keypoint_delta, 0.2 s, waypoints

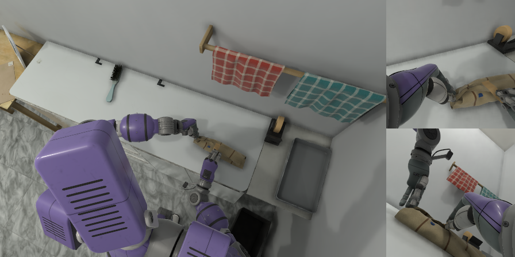R 4 1112 310, 36 42 83, 17 -91 38, 0, tips 14 39 126, 17 51 125, 4 46 125, -13 47 122. L -78 1119 395, 31 89 -35, -39 -22 -89, 0, tips 14 -39 125, 20 -50 126, 3 -48 125, -13 -47 121. Base. Camera 1965, -8 93 36, 100 8 0

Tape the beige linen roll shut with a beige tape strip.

R500494500500500500500500500t503527490i503486494m501494497 L500497503501500498501500498t503481493i500510496m501504498r500500500 B500500500
